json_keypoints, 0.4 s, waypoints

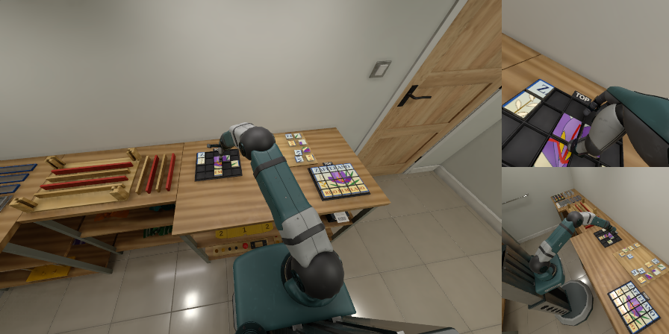R 731 244 43, -7 27 -96, 99 -7 -10, 36, tips 15 12 125, 15 82 125, 6 43 74. Base. Head -8 51. Camera 15 163 796, 62 -9 -78, -14 -99 0
{"arm": {"points": [739.7, 212.2, 158.7, 703.1, 246.0, 46.1, 758.5, 242.1, 40.7], "thumb": [14.6, 11.9, 124.5], "index": [15.2, 81.8, 125.3], "middle": [6.2, 43.4, 73.5]}, "base": [0.0, 0.0, 0.000], "head": [-0.141, 0.891]}

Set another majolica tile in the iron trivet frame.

{"arm": {"points": [768.5, 86.2, 171.2, 747.6, 83.3, 49.8, 803.5, 89.4, 53.1], "thumb": [14.7, 12.1, 124.5], "index": [15.2, 82.3, 125.3], "middle": [6.2, 43.4, 73.7]}, "head": [-0.141, 0.890]}
